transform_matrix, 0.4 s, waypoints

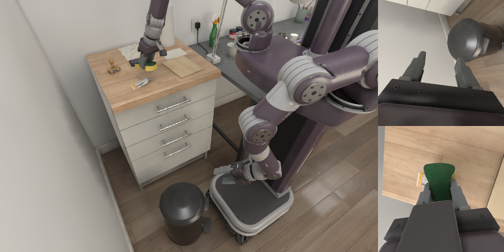R 376 -534 968, 22 -32 -92, -91 -42 -8, 39. L 295 7 653, 55 -59 -60, -41 43 -80, 62. Camera 651 356 1455, -35 -61 -71, -86 51 -1
right matrix: 0.359 -0.906 0.224 0.376 -0.852 -0.416 -0.319 -0.534 0.382 -0.076 -0.921 0.968; gripper: 0.039
left matrix: -0.730 -0.408 0.549 0.295 -0.684 0.434 -0.587 0.007 0.001 -0.804 -0.595 0.653; gripper: 0.062

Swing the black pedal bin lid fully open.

right matrix: 0.380 -0.891 0.248 0.360 -0.868 -0.436 -0.239 -0.494 0.321 -0.124 -0.939 0.967; gripper: 0.036
left matrix: -0.730 -0.407 0.549 0.295 -0.684 0.435 -0.586 0.006 0.000 -0.803 -0.596 0.653
